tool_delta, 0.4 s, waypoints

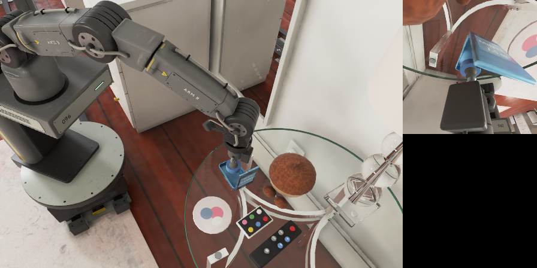R 96 696 443, 0 100 0, -42 0 -91, 0. Base. Camera 741, 1 78 62, 100 -1 0

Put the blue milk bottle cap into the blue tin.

R500500502500500500500 B500500500
